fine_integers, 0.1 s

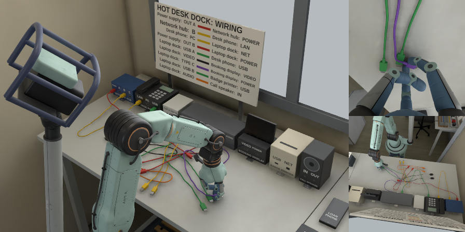R 400 -67 19, 0 -4 -100, 72 -70 3, 19, tips 0 29 102, 12 4 148, -11 3 148. Base. Camera -501 -759 1179, 59 56 -58, 65 -76 -7
39970,-6658,1942,28616,12119,-166,1916,0,2851,10220,1185,423,14804,-1117,331,14772,0,0,0

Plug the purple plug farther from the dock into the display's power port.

39971,-6658,2643,28616,12115,-163,1710,0,2840,10166,-1053,270,13697,1075,52,13595,-3,6,0
